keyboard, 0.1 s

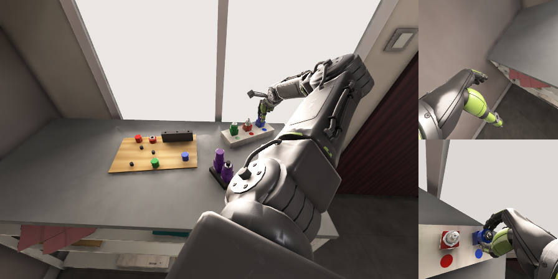R 267 484 723, 1 100 3, 12 -3 99, 29, tips 14 22 124, 24 66 125, 7 67 125, -10 40 60, -21 40 54. L -548 343 72, 0 100 0, 89 0 -46, 96, tips 15 12 123, 21 -106 124, 4 -106 125, -13 -107 122, -28 -104 102. Base. Head -63 41. Camera 574, 0 66 75, 100 0 0

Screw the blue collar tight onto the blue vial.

R> e6 x15
